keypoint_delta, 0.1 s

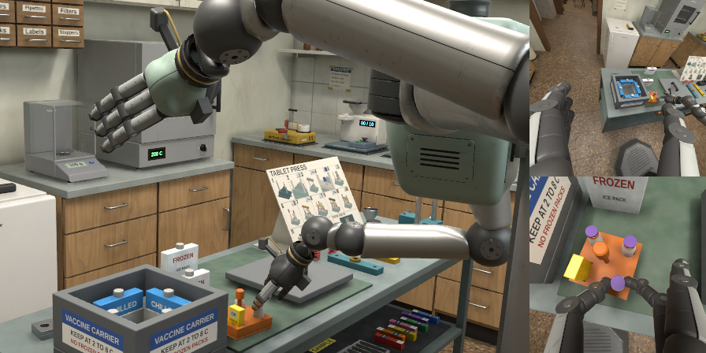R 18 605 1455, -51 82 25, 41 -2 91, 15, tips 0 -17 145, 23 84 143, 0 16 146, -23 82 144. L -143 111 884, -45 52 72, 79 -14 59, 126, tips 0 76 145, 23 -74 147, 0 -74 147, -23 -74 147. Base. Camera 678, 1 20 98, 100 -5 0

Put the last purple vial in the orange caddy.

R500500500502501503498501495t500499500i500501500m500501500r500501500 L500500500 B500500500
